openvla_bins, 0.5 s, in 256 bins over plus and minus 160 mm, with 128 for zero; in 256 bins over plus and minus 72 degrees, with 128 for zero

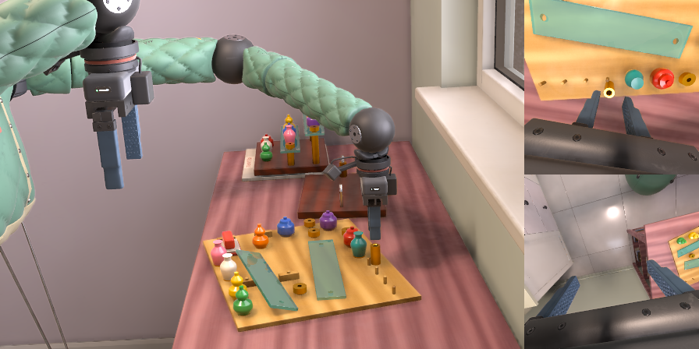R -173 -14 989, 7 95 31, 4 -32 95, 110. L 227 111 1590, 7 95 32, 7 -32 94, 37. Base. Camera 1463, -7 -95 -31

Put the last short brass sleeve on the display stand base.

128 127 128 128 128 128 255 129 133 127 128 128 128 86 128 128 128
